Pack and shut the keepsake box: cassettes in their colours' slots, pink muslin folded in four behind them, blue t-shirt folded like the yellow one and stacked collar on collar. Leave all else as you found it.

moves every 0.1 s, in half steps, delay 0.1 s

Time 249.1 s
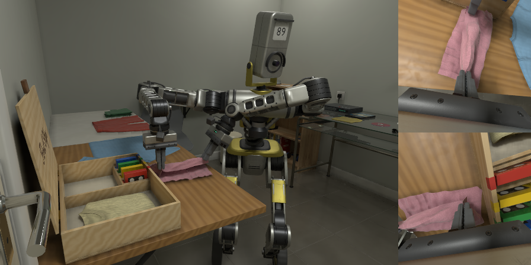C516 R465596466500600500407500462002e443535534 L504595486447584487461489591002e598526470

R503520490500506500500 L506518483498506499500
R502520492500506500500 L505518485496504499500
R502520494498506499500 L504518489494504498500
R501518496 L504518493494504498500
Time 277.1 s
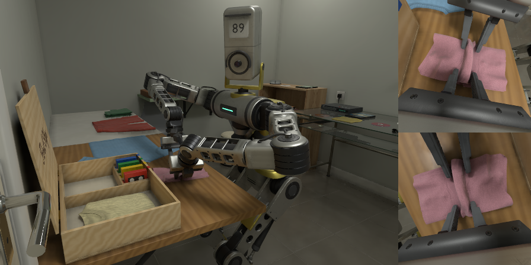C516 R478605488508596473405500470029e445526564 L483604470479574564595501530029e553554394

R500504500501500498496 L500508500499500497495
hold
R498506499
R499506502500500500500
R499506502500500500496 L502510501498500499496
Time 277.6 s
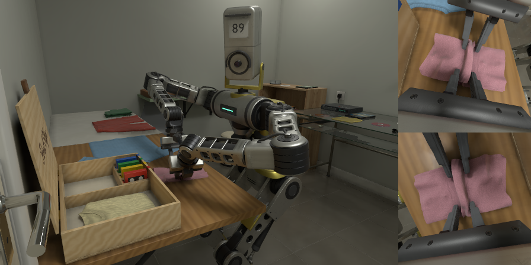C516 R478605488509596473405500470025e445526564 L483604470480574564595500530025e552554394

hold
R500504500
hold
R498506499500500500496 L503510499499500497496
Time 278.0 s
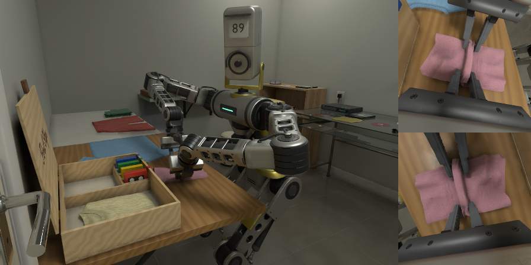C516 R478605488508596473405500470017e445526564 L483604470479574564595501530018e552554394

hold
L501508498
hold
R499506502502500501495 L500510500500500500495
hold
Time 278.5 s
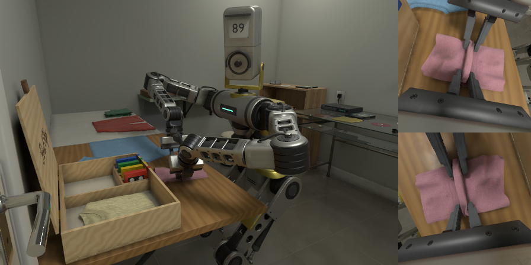C516 R478605488508596473405500470014e445526564 L483604470479574564595500530013e553554394

R500504500
hold
R500506500501500498495 L503510499499500497496
hold
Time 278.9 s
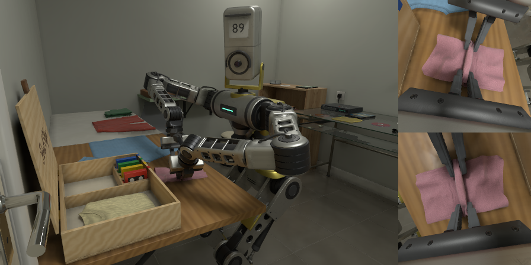C516 R478605488508596473405500470009e445526564 L483604470479574564595501530011e553554394

R499506502
hold
R499506502502500501495 L500508500498500499495
L502510501498500499495
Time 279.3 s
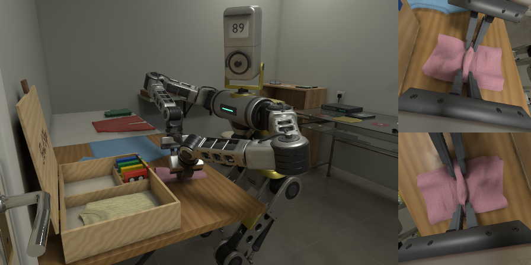C516 R478605488509596473405500470003e445526564 L483604470479574564595501531009e553554394

R499508502 L503510499499502497495
L501510498499502497495
hold
hold
R499506502
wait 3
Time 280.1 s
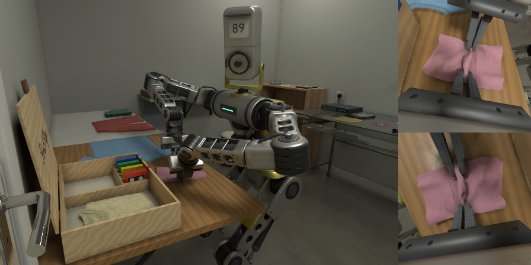C516 R478605488508596473405500470003e445526564 L483604470480574564595500530009e553554394

R499500502 L500502500
R499492502 L502494501
R499482502 L500484500
R500472500 L500474500
R500470500 L500470500
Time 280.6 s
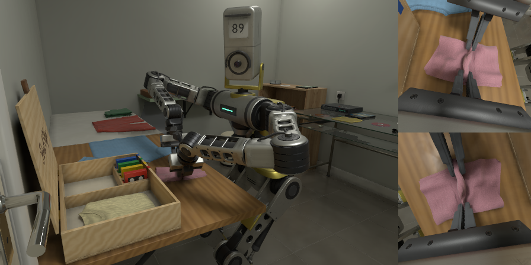C516 R478601489508596474405500470003e446525565 L483601470480574564595500530009e552553394

R498472499 L500470500
R498472499 L500472500
R500472500 L500472500
R500478500 L500476500
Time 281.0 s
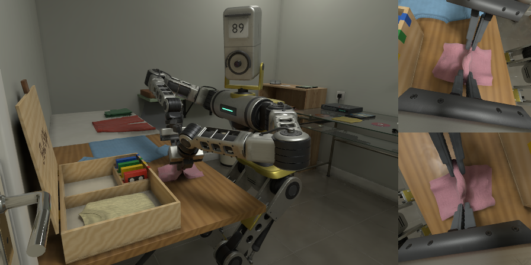C516 R478595488508596474405500470003e447522567 L483594470480574564595500530009e553550394

R500484500 L500484500
R500492500 L500492500
R500498500
R500500500
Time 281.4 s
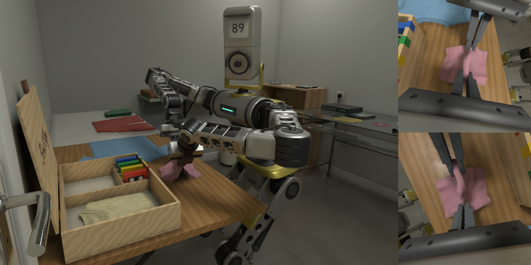C516 R478592488508596474405500470003e447521568 L483592470480574564596500530009e553549394

hold
R500500500 L498500499
R500492500 L498492499500498500500
R500482500 L500482500
R499468497497498501500 L501470498499498502500
R497458497497496501500 L499460497499496502500
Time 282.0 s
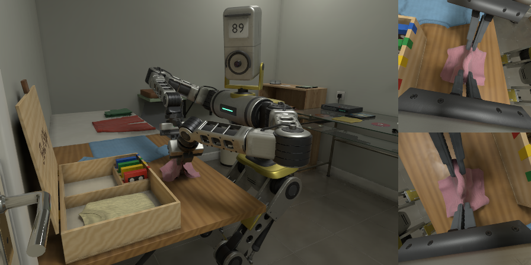C516 R478588488508596473405500469003e448520569 L483588470479574563595501531009e553548394

R495454496499496502500 L497454497499496502500
R493452496499496502500e510478508 L495452496499496502500
R491452495499494504500 L493454496499496504500
R489454494498492506500 L491452495498494506500
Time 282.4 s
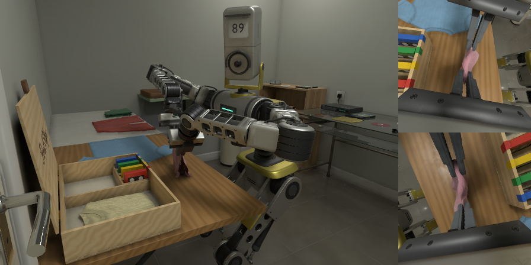C516 R477579487508596473406498467003e450516570 L482579470476574562594502534009e554544394

R484454492496492507500 L489454494498492508500e506472502
R482454492496492507500 L485454493498492508500
R478456491498492508500 L482454492498492508500
R475458487498492508500 L480454489498492508500
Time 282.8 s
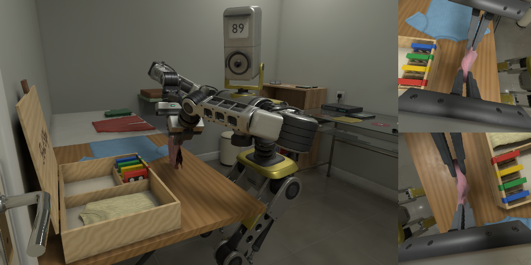C516 R472567486504595470409492460003e451513571 L479567468467574559591509539009e554539394

R475460487498494508500 L480458489498492508500
R475462487498494506500 L480462489498492506500
R480472489499494504500 L484470492498494506500
R485482493499496504500 L487480494499496504500
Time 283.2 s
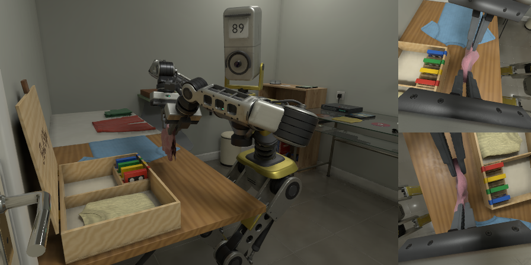C516 R467559483502595469411487456003e452512570 L475559466461573556589514544009e553536395

R492490498 L493490496
hold
hold
R500502500
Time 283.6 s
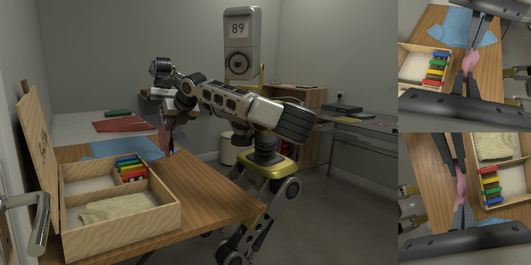C516 R466558483501595469412486455003e452512570 L474557465460573555588514545009e553535395

hold
hold
hold
hold
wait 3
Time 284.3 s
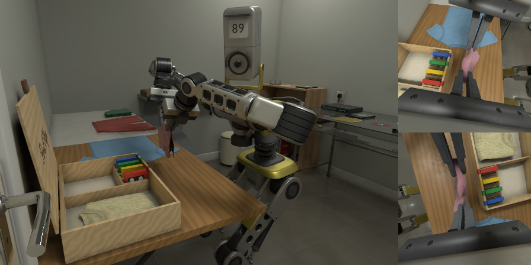C516 R466558482501595469412486455003e452512570 L474557465460573555588514545009e553535395

R492500498 L494498498
R485500493499500502500 L487498494499500502500
R478500489499500504500 L478500489497500503500
R473498487499498504500e500498494 L473500487496500505500
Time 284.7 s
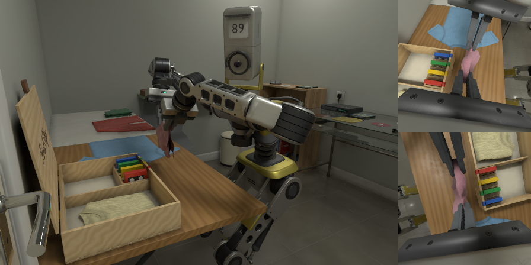C516 R463558481499595468412484455003e452512569 L470557464459573554588517545009e552535395

R465498484496498505500e500498494 L467498485498500506500
R460498481496500505500 L460498481498498506500
R455500477498500506500 L453498476498498506500
R449500475498500508500 L449498475496500507500
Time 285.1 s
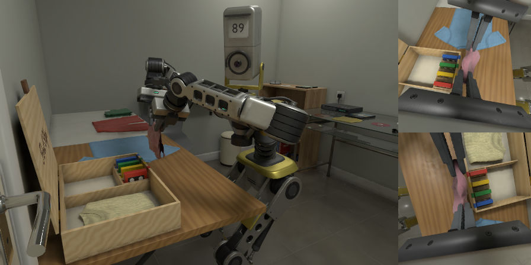C516 R455558477496594467413481455003e451513567 L462557460456572553587520545009e547535396

R445500474496500507500 L447498474496500507500
R445498474496500507500 L447500474498498508500
R447498474495498509500 L447500474498498508500
R450500473497498510500 L448498472495500509500
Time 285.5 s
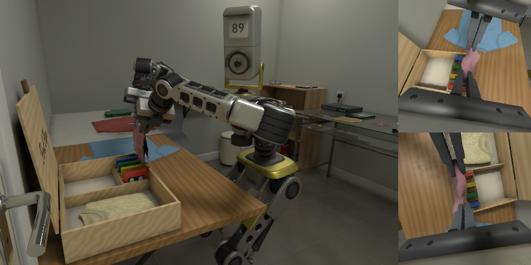C516 R443558471491593464414475455003e450515563 L450557454452571551586526545009e541536398

R447500474498500508500 L449498475495500509500e473496512
R447500474496500507500 L449500475498498508500e470496513
R447500474496500507500 L447500474498498508500e468500515
R446502472496500507500 L445502474496500507500
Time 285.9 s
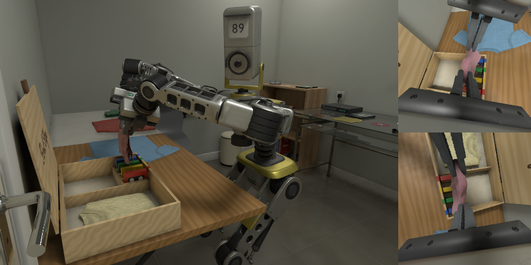C516 R430558464486591461416468455003e450517557 L437556448447569549584533544009e534536401

R444506471495500509500 L446506472496500507500
R444506471495500509500 L446506472495500509500
R445510474498500508500 L446508472497498510500
R445512474498500508500 L446514472498498508500
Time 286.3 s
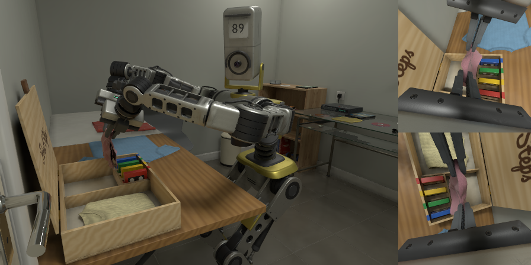C516 R419559459482589459418463456003e449521550 L427558442444568547582538543009e527538405

R446516472495500509500 L445516474496500507500
R448518472495500509500 L449516475496500507500
R453520476496502507500 L455518477496498507500
R459520478496502507500 L459520478498498508500
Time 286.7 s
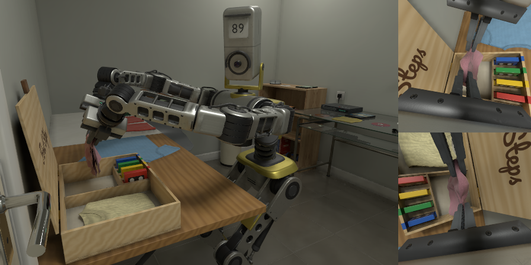C516 R406564452476587456420457458003e450526542 L414562436440566545579544542009e519541411

R462524481498500508500 L462526481498500508500
R468532483498500506500 L466532482496500505500
R473536487497500503500 L473536485497500503500
R478538489497500503500 L478538489499500504500
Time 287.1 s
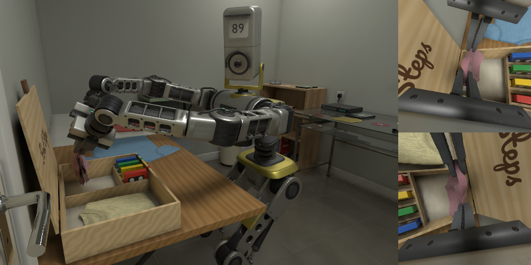C516 R399571449473585454422453459003e450531537 L408570433438565544578548540009e513545416

R482536490 L484534491
R487532494499500502500 L488532492
R490524497499500502500 L491524495499500502500
R492518498 L492518498
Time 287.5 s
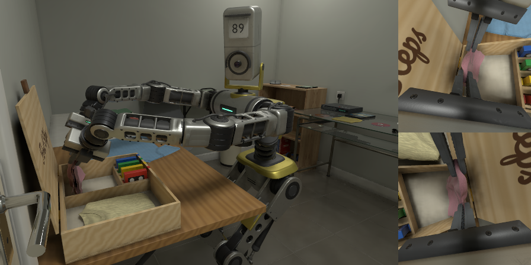C516 R397577448472584454423452459003e450535534 L405576431437564544577549540009e511548419

L496508499
hold
hold
hold
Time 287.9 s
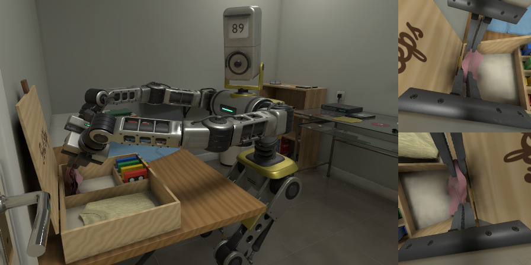C516 R396578448472584454423452459003e450536534 L405577431437564544577549540009e510549419

R500500500
hold
hold
hold
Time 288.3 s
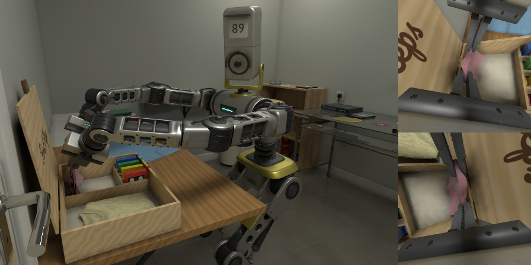C516 R396578447472584454423452459003e450536534 L405577431437564544577549540009e510549419

hold
hold
R504504501 L504504501
R507506504 L508506502501500498500
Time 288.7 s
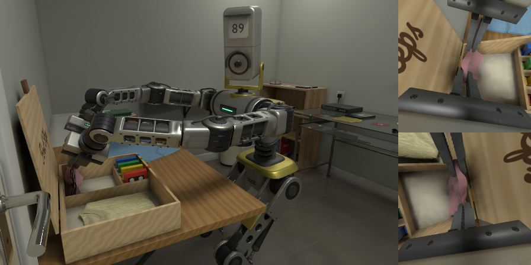C516 R397578448472584454423452459003e450536534 L405577431437564544577549540009e511549419

R508510507503500499500 L509510505
R512512508503500497500 L512514508501500496500
R518516510 L516518508
R518518510501500496500e494492519 L518520508503500497500
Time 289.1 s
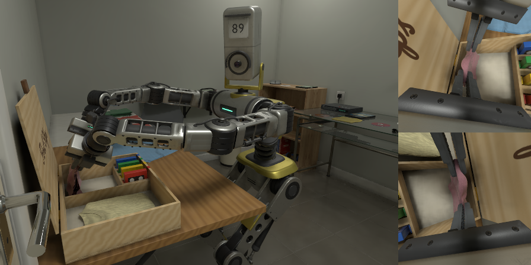C516 R400582450473585455422454458003e449536537 L408580433438565544578547541009e513550416

R518520510502500494500e496494513 L520520509504500495500
R520520511504500495500e496500513 L520520511504500495500
R521520513504500495500 L520520511502500494500
R522518511504500495500 L520518511502500492500
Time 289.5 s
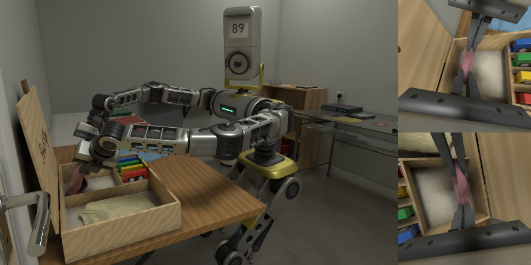C516 R404585452476587457420457458003e448535541 L412584435440566545580543542009e517552412

R520518511504500495500 L520518509504500493500
R520520511502500492500 L522520511504500495500
R520520511502500492500 L520520509502500494500
R520518511504500493500 L520518509502500492500
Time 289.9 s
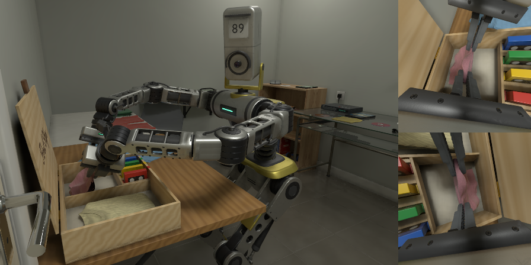C516 R409590454481589459418463457003e447536543 L417589437444568547582538543009e520554410

R518520510504500493500 L518518508505500491500
R518520510505500491500 L518518510505500491500
R514516509505500491500 L516518509505500491500
R513512506502500492500 L513514506502500492500
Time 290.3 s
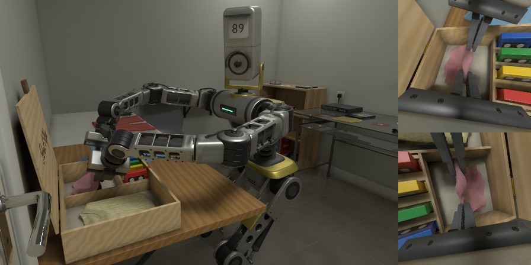C516 R412594456486592462416469456003e446537544 L420592439448570549584531544009e521555409

R510512503502500494500 L510512503502500494500
R507508504 L506508502
R504504501 L504504501501500498500
hold
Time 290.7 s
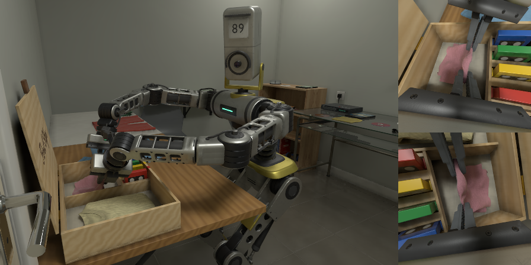C516 R414595457489592463415471455003e446538544 L422594440450571550585528545009e521556409

hold
hold
R502502501501500498500 L500502500
hold
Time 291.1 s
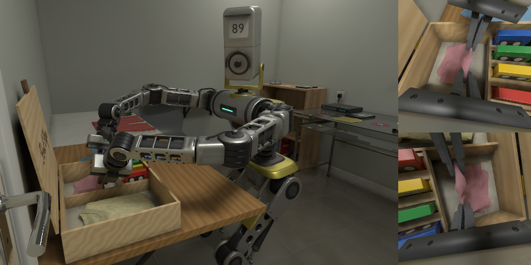C516 R414596457489592463415472455003e446538544 L422594440450571550585528545009e521556409

R503504499 L500504500502502501500
R503504499500500500510 L500504500502502501510
R504504501502500501507 L502504501
R504502501500500500515 L503502503500500500510
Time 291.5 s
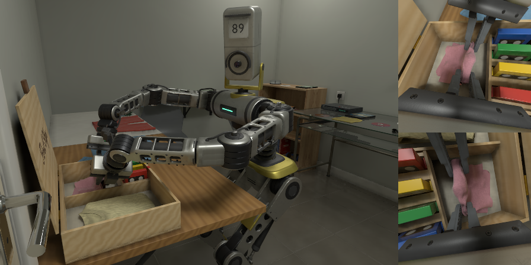C516 R414597457489593464415473455010e446539544 L422595440450570551585528544019e521557409

R504500501 L504500501
R503500503500500500520 L504500501500500500509
R503498503 L504500501e506490496
R504498501 L504500501e503492497
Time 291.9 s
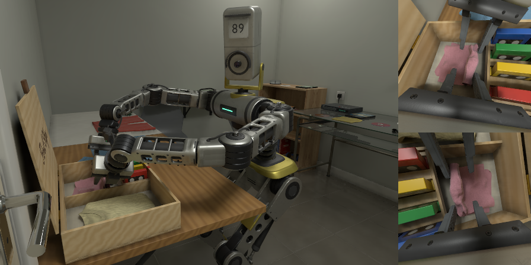C516 R415596457489592463415472455038e446538545 L423596440450570551585528544038e522556408

hold
hold
R500502500
hold
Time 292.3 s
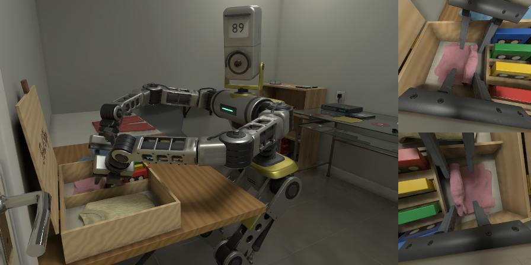C516 R416596457489592463415472455038e446538545 L423595440450570551585528544038e523556408

hold
R500492500501500498500 L502492501
R502480501501500496500 L501480503501500498500
R504468501501500496500 L504468501501498496500
R504462501501500496500 L505462504504498495500
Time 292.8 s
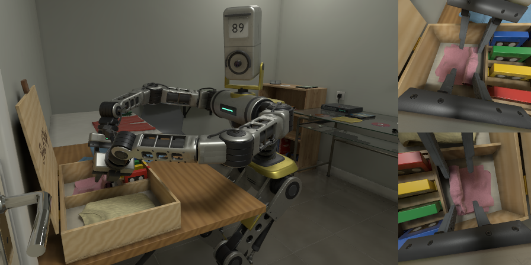C516 R416593457491593464414475455038e446537545 L424591441451571551585527545038e523553408

R503458503501500496500 L508460502
R507458504501500496500 L507458504501500496500
R509458505503500497500 L511458506
R511460506 L513458506501500498500
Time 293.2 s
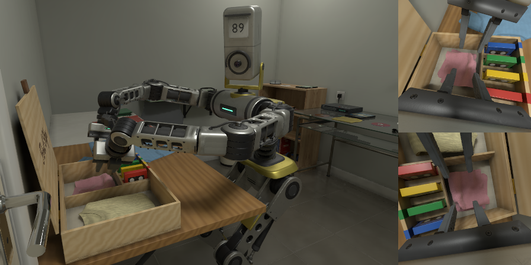C516 R417583458494594465414477455038e447532545 L426582442453571552586524545038e523549407

R515460505501500498500 L513460504
R516462508501500496500 L515462507503500499500
R513470506 L513470506503500497500
R509480505 L509480505
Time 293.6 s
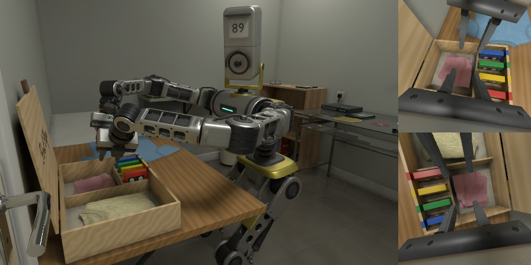C516 R421575460495594466413479454038e447528546 L429574443454571553586521546038e525545406

R505490504 L505490504
R502496501
hold
hold
R507500511501500496500 L510500503499500496500
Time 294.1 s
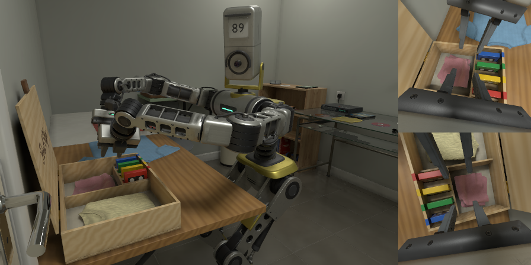C516 R421574460495594466413479454038e448528546 L429573443454571553586521546038e525545406

R516498522504500495497 L522500509498500493500
R524496535507500492500 L537498516499500489500
R534496545508500488500 L549498523499500485497
R541498560509500486500 L563498527498500480500
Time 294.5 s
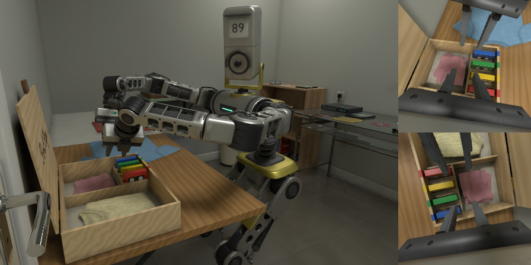C516 R425573466500595470412486454035e447526552 L435573446459575552587516546038e529543404

R545498569509500484500e496488556 L572498532499500479500
R543498573509500486500 L574498533499500479500e527478488
R541498573508502488497 L574500533496502480500e527476490
R537500573 L571502534496502486500
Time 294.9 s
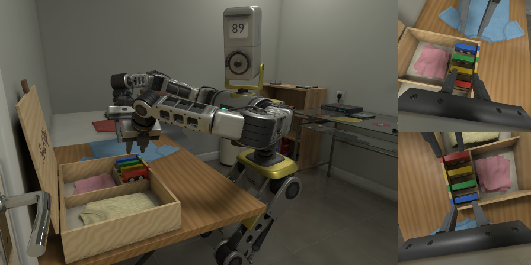C516 R436573483511597476411499454032e446524566 L453572454472582550589502546035e535538401

R533502572 L571504534496500492497
R531502573 L568504535493500496500
R530504575502498501500 L565504538493500496500
R528506576 L565506540495500496500
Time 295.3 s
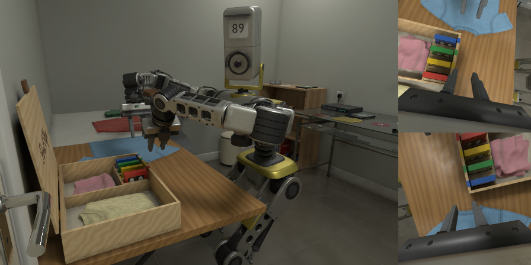C516 R443574500511597477411499454032e448526583 L468573462476585546589500546032e542536398

R526506576503500499497 L565506540495500496500
R525508578 L564508542493502496500e515480499
R523510579 L563510544493502496497e508480502
R520510580 L563512546493500496500
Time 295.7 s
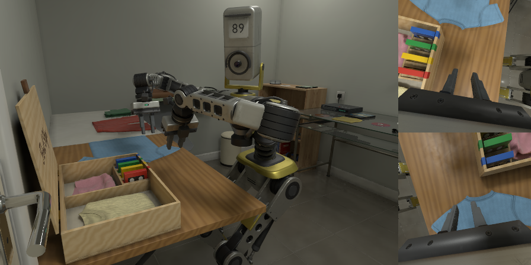C516 R449575517512597478411500454029e453529600 L483575471478588542589500546029e546533397

R518510580502500501500 L561512545495500496500
R514512572 L553510543495500496500
R510510560 L543510535
R507508544 L532508525496502499500
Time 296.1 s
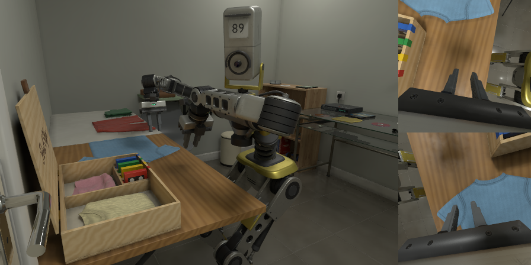C516 R452578533511597478411500454029e462536614 L495578480480590539589500546029e544530398

R505506529 L523506518
R501504515 L511504510499500497500
hold
L500500500500500500500
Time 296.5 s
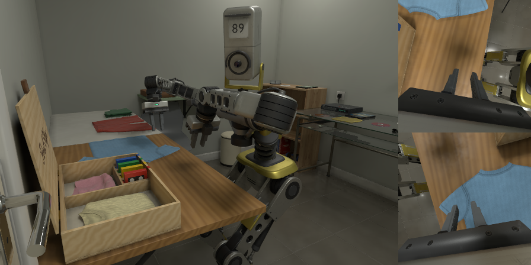C516 R453579537511597478411500454029e464538618 L498578483481591537589500546029e543529399

hold
hold
B499500496
B499500490
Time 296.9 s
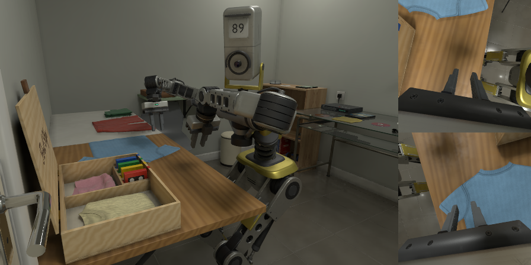C516 R453579537511597478411500454029e465538618 L498578483481591537589500545029e543529399

L500500500 B498500483
B497500477
B496500470
B495500463
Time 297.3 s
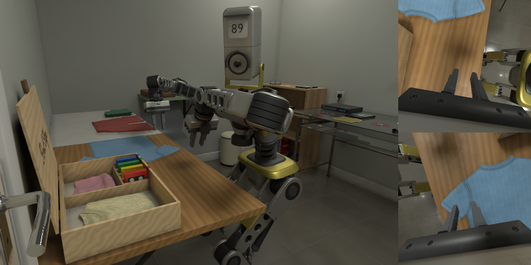C516 R455579543510597478409500459029e473538624 L496578487483591538592500540029e535529401

R501500503 B494500457
B493500451
B492501446
B492501441
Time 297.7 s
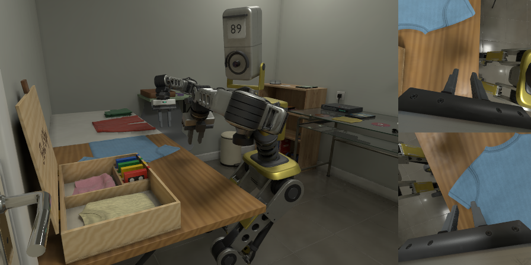C516 R461579558507597477404500473029e492538637 L495578496489591540596500527029e520529406

L500500500 B491501436
B491500432
B490500428
B490501425
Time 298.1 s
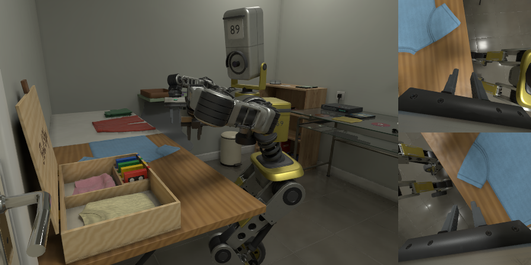C516 R474578577502597476400500492029e521538648 L494578510497591542600500507029e501529417

B490501423
L500500500 B489501421
B489501419
B489501418
